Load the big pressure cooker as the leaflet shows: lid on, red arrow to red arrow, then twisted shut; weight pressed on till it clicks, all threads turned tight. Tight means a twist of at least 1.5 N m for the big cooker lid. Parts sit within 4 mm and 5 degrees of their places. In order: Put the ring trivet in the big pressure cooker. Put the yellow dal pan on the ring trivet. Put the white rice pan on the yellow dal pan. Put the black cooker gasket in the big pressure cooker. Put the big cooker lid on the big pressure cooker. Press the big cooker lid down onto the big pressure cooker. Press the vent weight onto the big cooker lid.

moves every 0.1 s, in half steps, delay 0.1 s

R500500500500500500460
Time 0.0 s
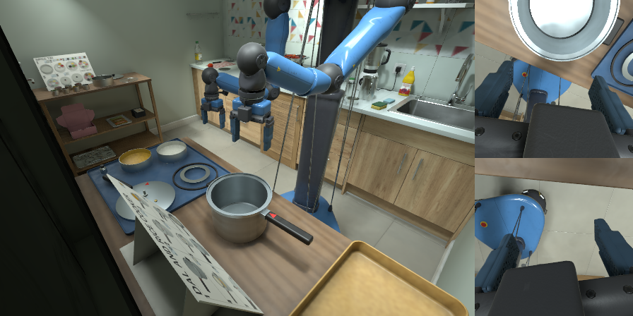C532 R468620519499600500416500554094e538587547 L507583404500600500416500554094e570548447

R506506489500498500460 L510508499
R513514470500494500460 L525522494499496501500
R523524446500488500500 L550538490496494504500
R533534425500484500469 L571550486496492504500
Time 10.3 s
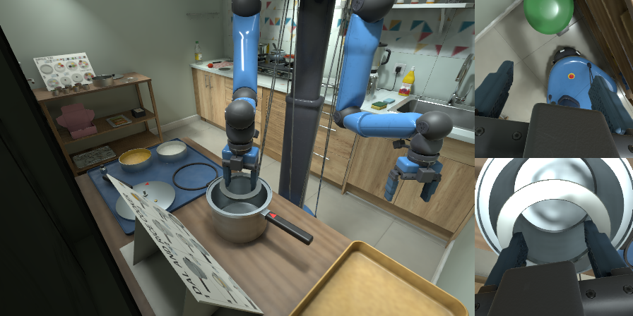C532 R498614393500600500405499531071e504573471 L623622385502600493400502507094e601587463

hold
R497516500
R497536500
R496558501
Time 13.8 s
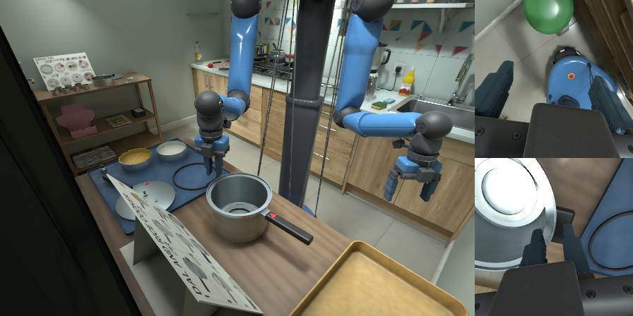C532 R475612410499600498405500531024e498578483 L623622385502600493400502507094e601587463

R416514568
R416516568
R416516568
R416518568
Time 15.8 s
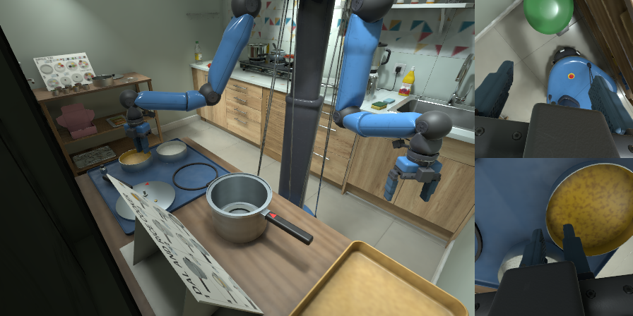C532 R393630477500600500405500531024e468576505 L623622385502600493400502507094e601587463

hold
R500500500
hold
hold
hold
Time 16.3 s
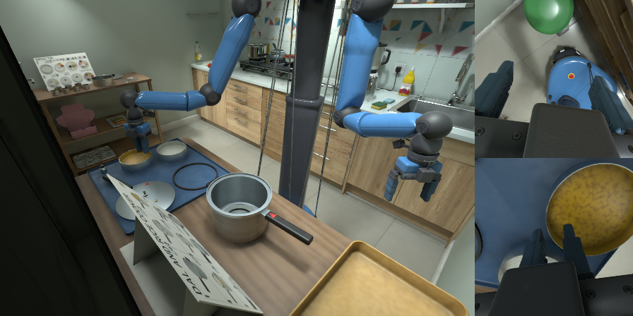C532 R393630476499600500405499531024e468577505 L623622385502600493400502507094e601587463

R500500500
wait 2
R506510500
R513524502500502500500
R514540504
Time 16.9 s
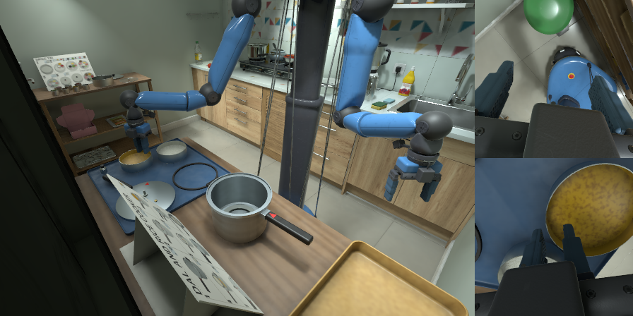C532 R394632477500600500405500531024e469577505 L623622385502600493400502507094e601587463

R510548502
R504544502
R501532501
R500516500
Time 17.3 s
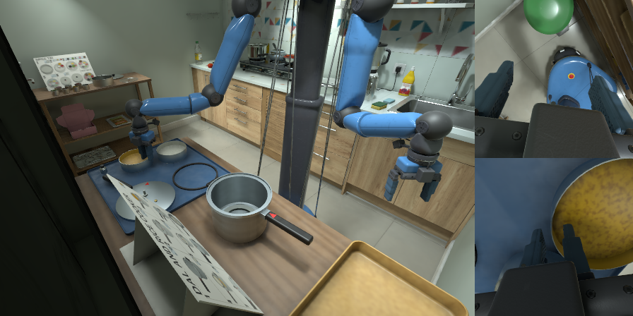C532 R396641477500600500405500532024e470578505 L623622385502600493400502507094e601587463

hold
hold
R500498500500500500476
hold
hold
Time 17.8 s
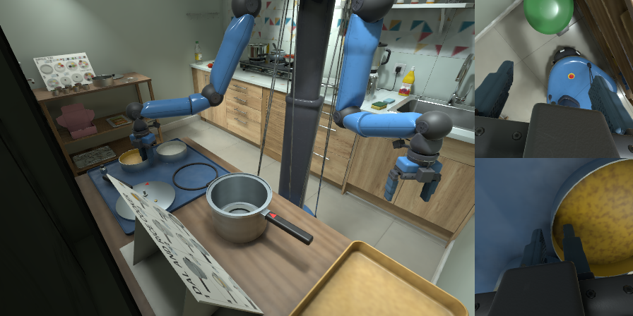C532 R396643477500600500405500532024e470578505 L623622385502600493400502507094e601587463

hold
hold
hold
hold
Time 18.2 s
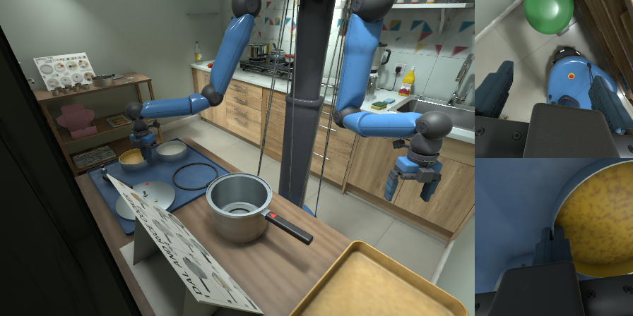C532 R396643477500600500405500532003e470578505 L623622385502600493400502507094e601587463

hold
R500478500
R503454494
R517442465
R536442435
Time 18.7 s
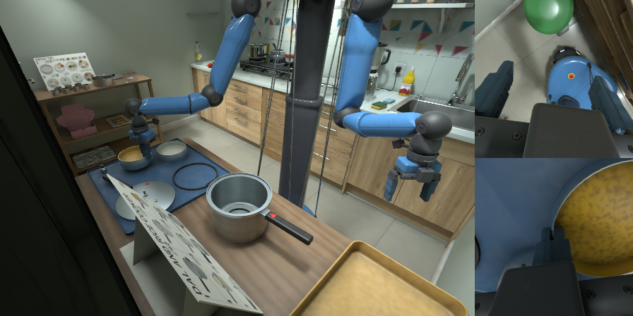C532 R397635474500600500405500532003e471578504 L622622385502600493400502507094e601587463

R550450418501498501500
R556458412
R558466412500498503500
R560468417
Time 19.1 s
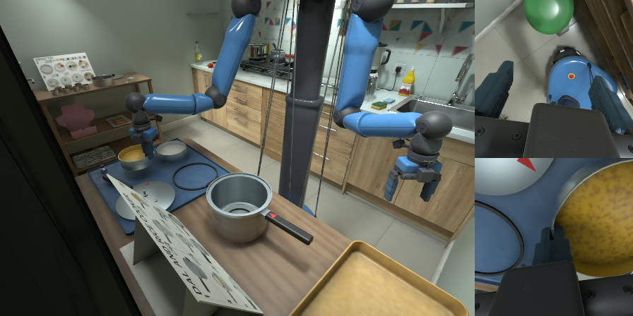C532 R409626455500600500405500531003e475578498 L623622385502600493400502507094e601587463

R562468420
R565466420
R568468420
R569468421
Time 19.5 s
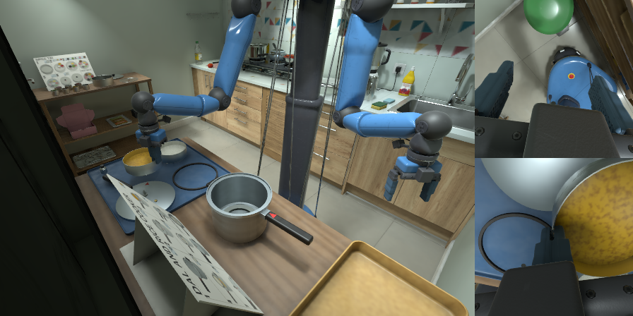C532 R423620438500600500405499531003e480578492 L623622385502600493400502507094e601587463

R571470423
R570470426
R570468426
R572468427500500503500
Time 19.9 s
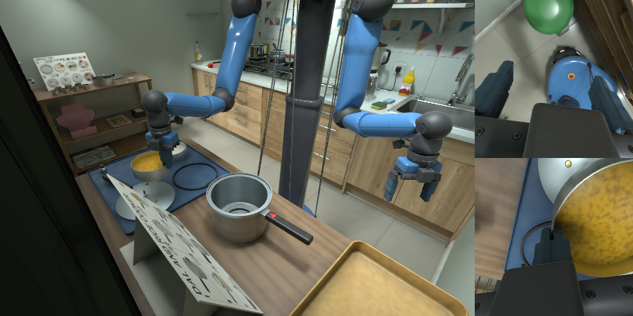C532 R437615423500600500405499531003e482577486 L623622385502600493400502507094e601587463

R575470427
R576472429
R579474432
R583476436
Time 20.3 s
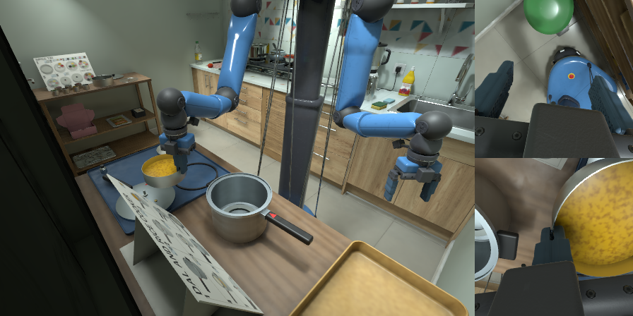C532 R456608405499600500405499531003e488573475 L623622385502600493400502507094e601587463

R588480442
R593484451
R596488460500500503500
R599494467
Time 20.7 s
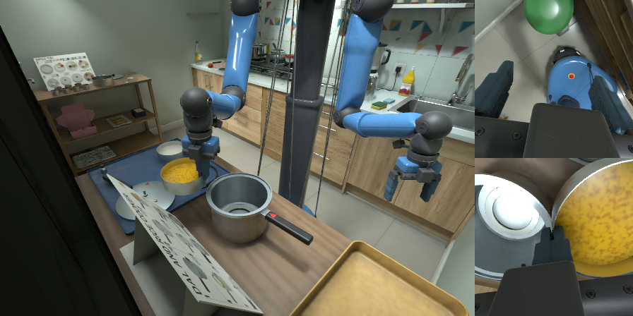C532 R476606393499600500405499531003e495570468 L623622385502600493400502507094e601587463

R603498474
R604500478
R604502484501500501500
R600504488
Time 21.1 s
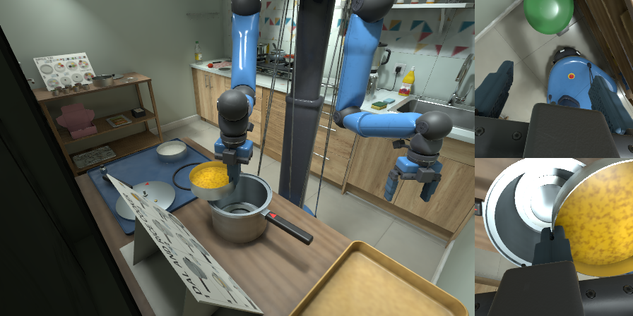C532 R499606388498600501405498531003e505569465 L623622385502600493400502507094e601587463

R581504491
R557502494
R527500497
R507498499
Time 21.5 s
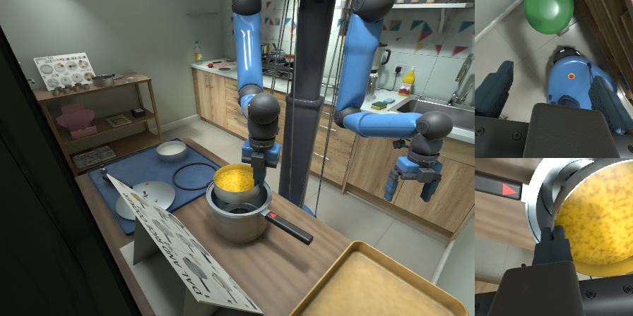C532 R513608387498600501405498531003e510568464 L623622385502600493400502507094e601587463

hold
hold
hold
R501496501501500504500
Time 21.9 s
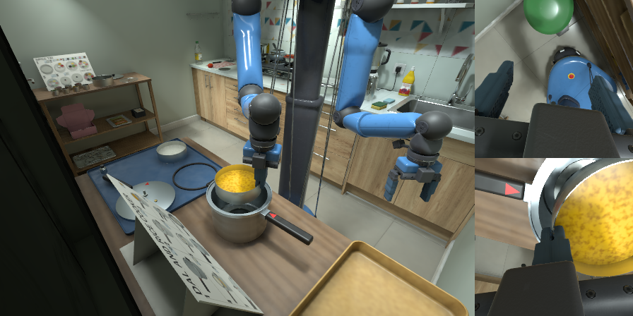C532 R513608387499600501405499531003e510568464 L623622385502600493400502507094e601587463

R501508501
R501530504500500500500
R501556507
R501576504
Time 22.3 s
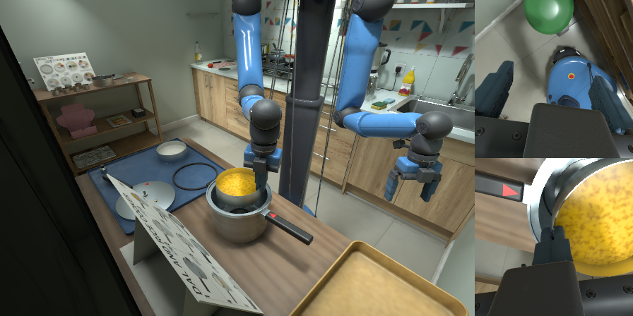C532 R513615387499600500405499531003e510569466 L623622385502600493400502507094e601587463

R500588503
R499588501
R500574500
R500552500
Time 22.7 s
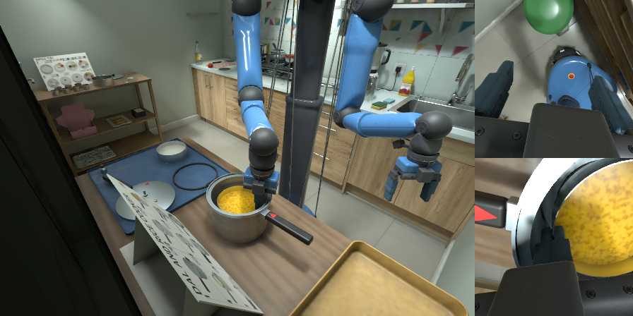C532 R513634387499600501405499531003e510570467 L623622385502600493400502507094e601587463

R499530501500502500510
R499510501499502499509
hold
R497500503
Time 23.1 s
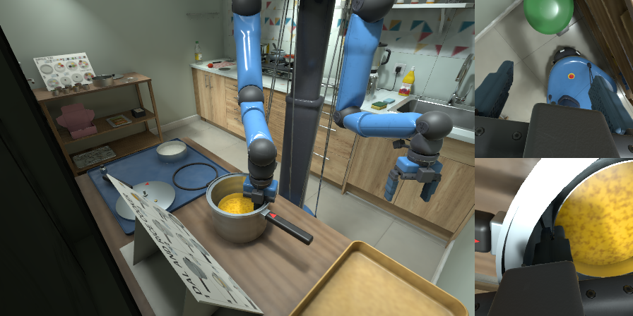C532 R513638387500600500405500532010e510570466 L623622385502600493400502507094e601587463

hold
hold
hold
hold
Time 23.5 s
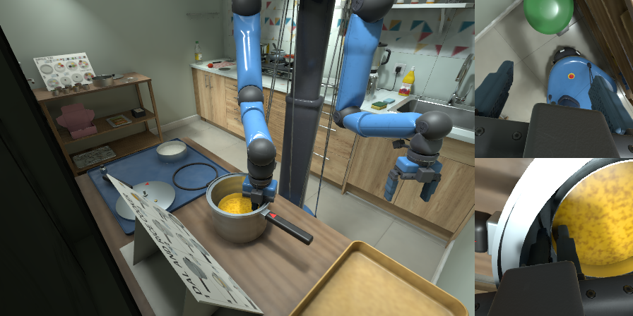C532 R512638387500600500405500532012e510570467 L623622385502600493400502507094e601587463

hold
hold
R501478501
R500454500
R500428500
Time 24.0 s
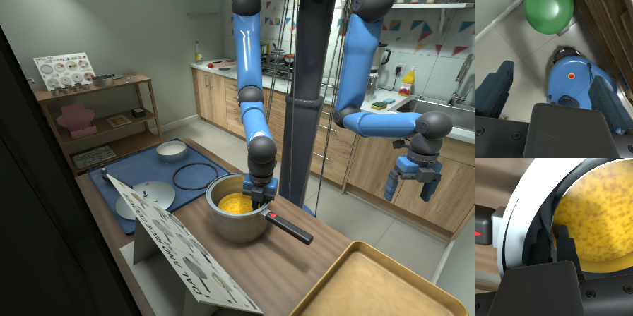C532 R513633387500600500405500532012e510570467 L623622385502600493400502507094e601587463

R498412504500500500512
R488414519
R473428538499498501500
R456452559496498501500
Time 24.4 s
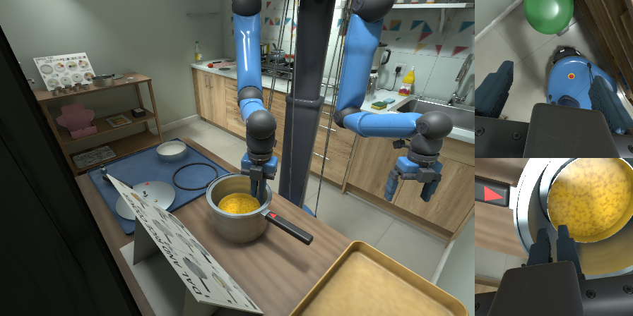C532 R510615391499600499405500531024e509573471 L623622385502600493400502507094e601587463

R444476575494500500500
R438492583496500501500
R436498585496500501500
R438502583
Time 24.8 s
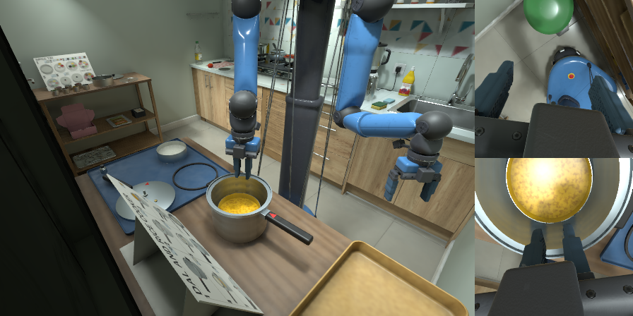C532 R499612406499600494405501531024e505579482 L623622385502600493400502507094e601587463

R439508582499500501500
R439512582499500501500
R438514583
R438516583500500500500
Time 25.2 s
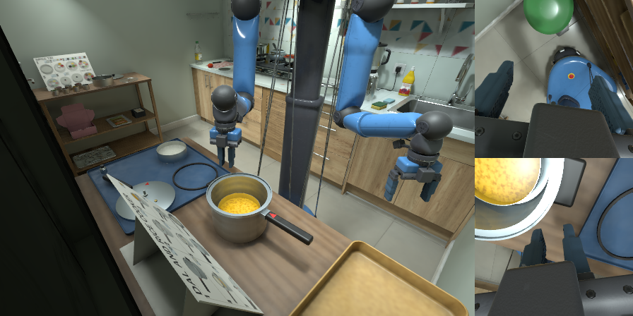C532 R483614426499600492405501531024e503585503 L623622385502600493400502507094e601587463

R439518582
R439518582
R439518582503500500500
R439520582
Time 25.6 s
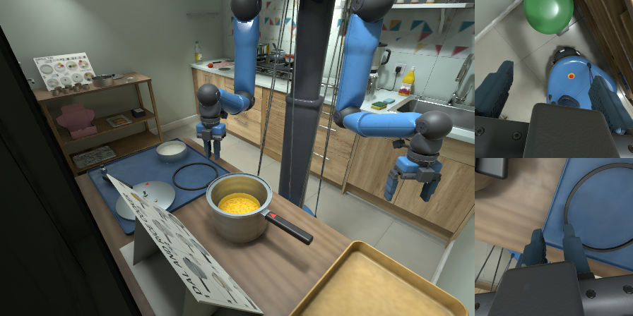C532 R470618444500600492405502531024e505587515 L623622385502600493400502507094e601587463

R439520582504500502500
R438518583506500500500
R436518582506500500500
R436520582
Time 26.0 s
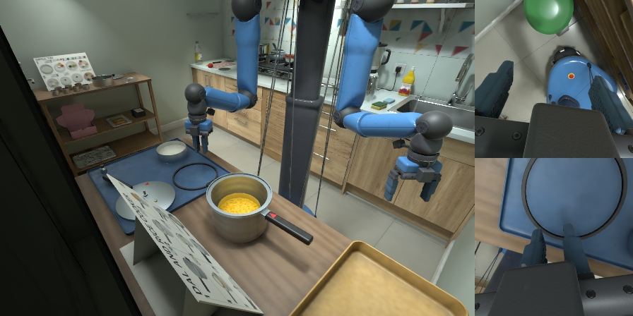C532 R458621460500600495405502531024e508587520 L623622385502600493400502507094e601587463

R438520583504500502500
R439520582506500500500
R438522580506500500500
R438522580504500502500
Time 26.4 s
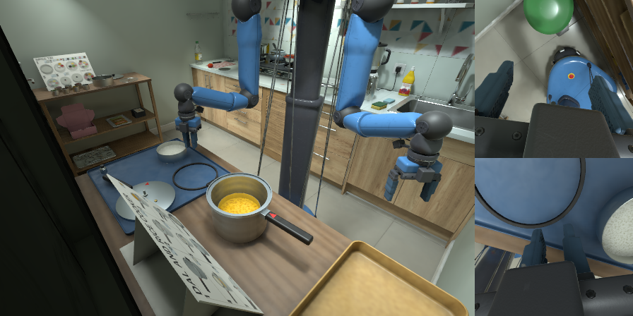C532 R443626480501600497405501531024e510587521 L623622385502600493400502507094e601587463

R441520578504500502500
R451516563504500502500
R465510545
R480506523
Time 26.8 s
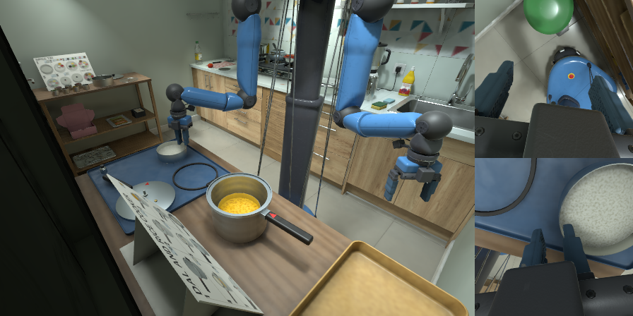C532 R433630494500600499405501531024e507587519 L623622385502600493400502507094e601587463

R494502508
hold
hold
hold
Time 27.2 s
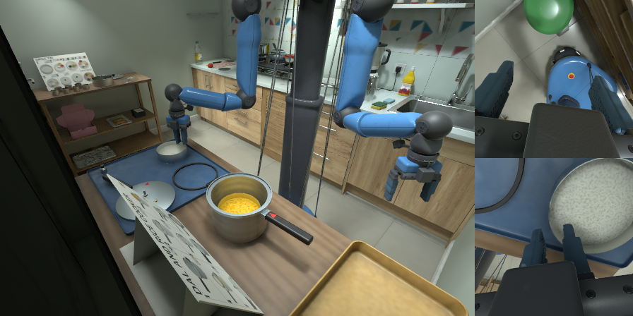C532 R432630495500600499405500531024e507587519 L623622385502600493400502507094e601587463

hold
R501512499
R506524497
R506540497
R504548499
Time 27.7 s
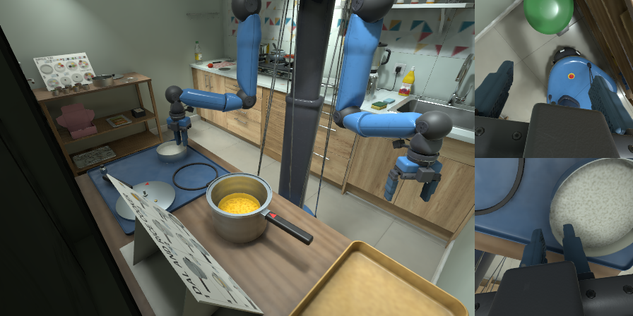C532 R432633495500600500405500531024e507587519 L623622385502600493400502507094e601587463

R503542500
R500530500
R500516500
hold
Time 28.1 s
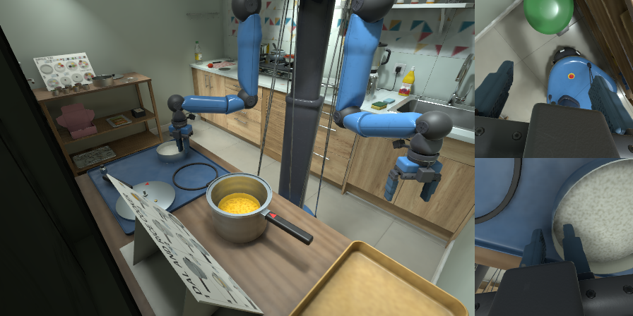C532 R433642494500600500405500531024e509587520 L623622385502600493400502507094e601587463

hold
R500500500501500501476
hold
hold
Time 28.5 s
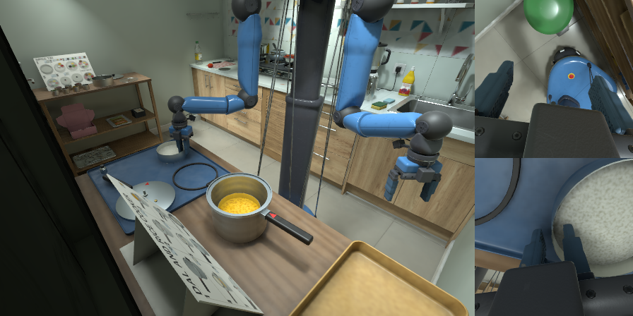C532 R433643494499600500405499531024e509587520 L623622385502600493400502507094e601587463

hold
hold
hold
hold
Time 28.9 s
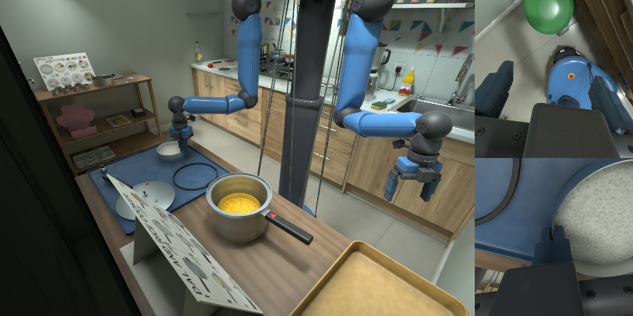C532 R433643494500600500405500531003e509587520 L623622385502600493400502507094e601587463

R500500500500502500500
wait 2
R500478500
R502456493
R506446462
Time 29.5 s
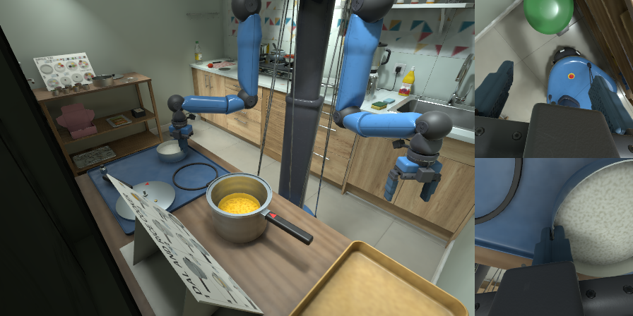C532 R433638494500600500405500532003e508587520 L623622385502600493400502507094e601587463

R515446430
R522452410
R523464403
R522470399
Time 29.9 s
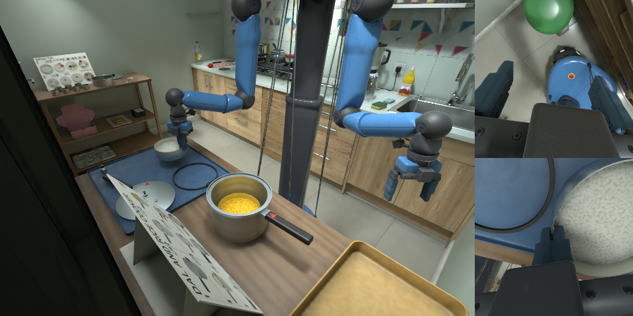C532 R437629476500600501405500532003e504587517 L623622385502600493400502507094e601587463

R522472399
R522474399500502503500
R524474401
R525474399
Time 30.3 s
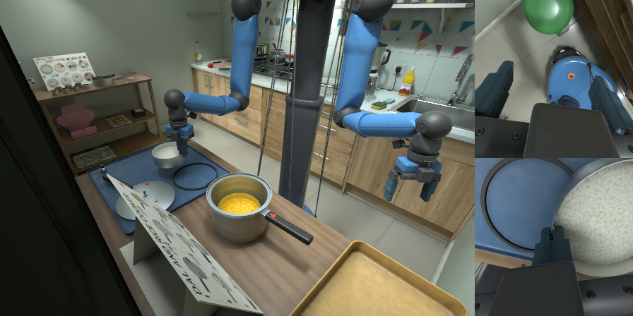C532 R443624454500600501406499533003e497586509 L623622385502600493400502507094e601587463

R525474399
R526472401
R529470401
R532468404
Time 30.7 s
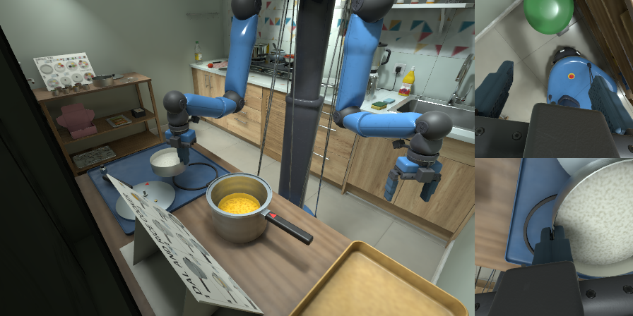C532 R449619432500600501406499533003e491582495 L623622385502600493400502507094e601587463

R533466405
R537464407
R543462410500502503500
R551464416
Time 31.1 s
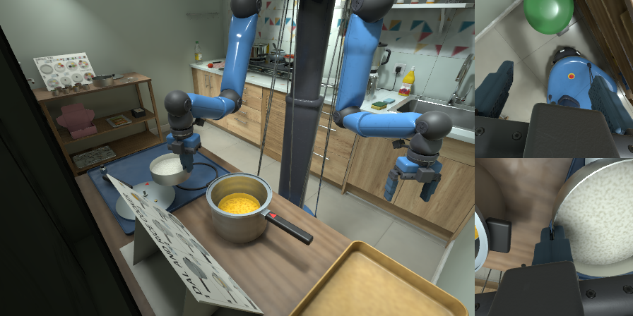C532 R456613414500600501406499533003e490578484 L623622385502600493400502507094e601587463

R558464421
R569468430500498503500
R580474439
R589482452
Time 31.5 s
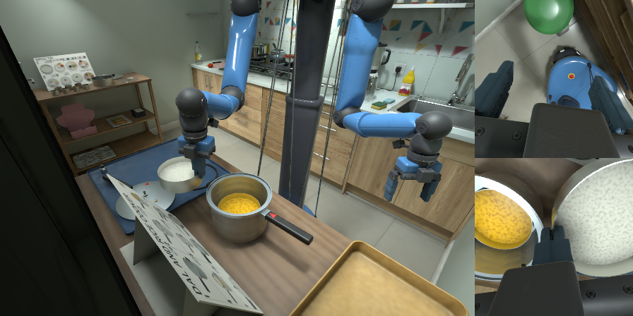C532 R470606397499600501406499533003e492571471 L623622385502600493400502507094e601587463

R595490465
R600496477500498503500
R601502484
R601506487
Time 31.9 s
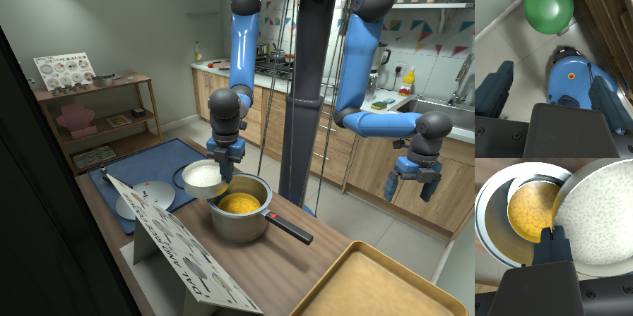C532 R491605389498600501406498533003e500569465 L623622385502600493400502507094e601587463

R598508489500498500500
R578506491
R554504494
R527500497
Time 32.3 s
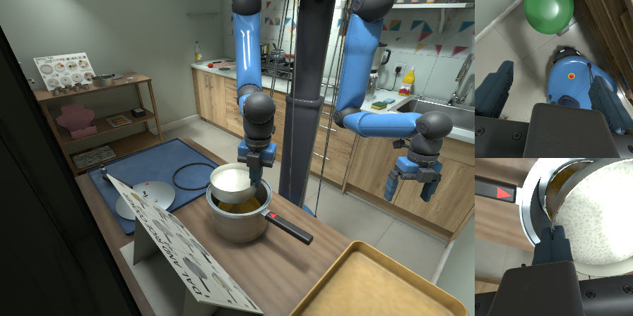C532 R511607387499600501405498532003e508568464 L623622385502600493400502507094e601587463

hold
hold
R497496503500500503500
R500496503501500504500
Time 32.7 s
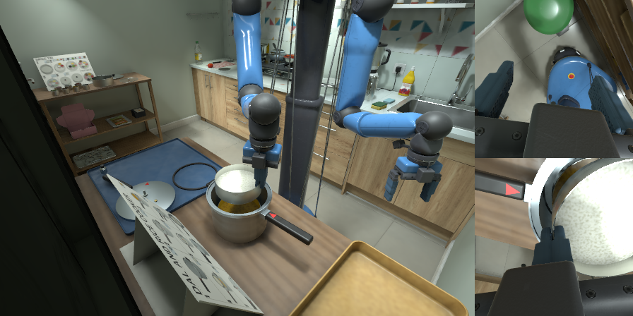C532 R513608386499600500405499532003e510568464 L623622385502600493400502507094e601587463

hold
hold
hold
hold
R499496501
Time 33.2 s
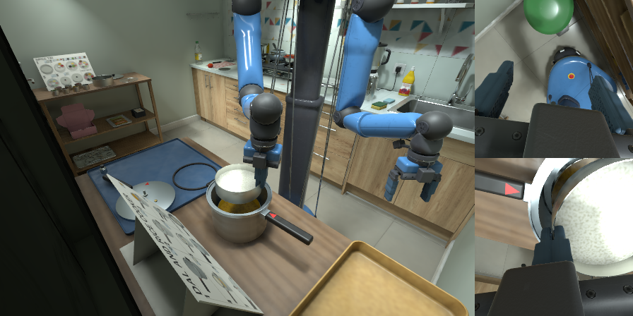C532 R513608387498600501405498532003e510568464 L623622385502600493400502507094e601587463

hold
hold
R501516504
R501542504500498500500
R501568504
